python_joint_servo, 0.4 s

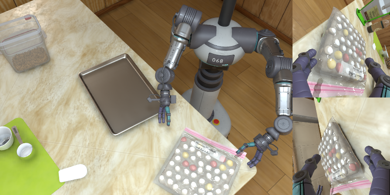R joints 152 -6 -16 109 -70 24 -128, 455 -216 120, 79 9 -61, -55 -34 -76, 63, tips 0 -36 98, 8 39 98, -8 38 98. L joints 116 2 4 47 65 -44 53, 560 74 101, 57 -67 -49, -20 -68 70, 69, tips 0 40 96, 8 -40 96, -8 -40 96. Torso joints 134. Camera 981 -218 1020, -57 -7 -82, -12 99 -1
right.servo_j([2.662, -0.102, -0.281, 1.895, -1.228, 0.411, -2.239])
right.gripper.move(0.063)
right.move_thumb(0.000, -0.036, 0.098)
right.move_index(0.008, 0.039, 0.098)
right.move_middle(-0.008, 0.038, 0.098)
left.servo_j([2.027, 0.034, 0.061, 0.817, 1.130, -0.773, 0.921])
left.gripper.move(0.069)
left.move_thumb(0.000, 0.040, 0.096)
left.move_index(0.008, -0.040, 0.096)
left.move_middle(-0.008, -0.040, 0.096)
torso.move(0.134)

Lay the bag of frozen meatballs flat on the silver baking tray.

right.servo_j([2.430, -0.077, -0.284, 1.596, -1.238, 0.546, -2.417])
right.gripper.move(0.066)
right.move_thumb(0.000, -0.039, 0.096)
right.move_index(0.008, 0.038, 0.097)
right.move_middle(-0.008, 0.038, 0.097)
